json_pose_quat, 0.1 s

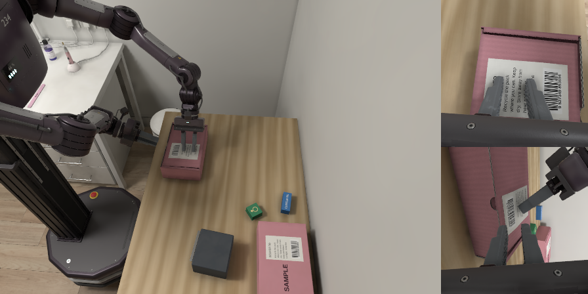R 404 100 116, 91 -1 -42, 42 0 91, 17. L 535 98 89, -1 -58 -81, -100 2 0, 28. Base. Camera 713 -622 1014, -5 62 -78, 100 8 0
{"right": {"position": [0.404, 0.100, 0.116], "rotation": [0.386, 0.598, 0.593, 0.378], "gripper": 0.017}, "left": {"position": [0.535, 0.098, 0.089], "rotation": [0.218, 0.666, -0.681, 0.212], "gripper": 0.028}, "base": [0.000, 0.000, 0.000]}

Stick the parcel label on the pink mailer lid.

{"right": {"position": [0.392, 0.100, 0.121], "rotation": [0.387, 0.598, 0.592, 0.377]}, "left": {"position": [0.532, 0.099, 0.092], "rotation": [0.215, 0.668, -0.681, 0.209]}}
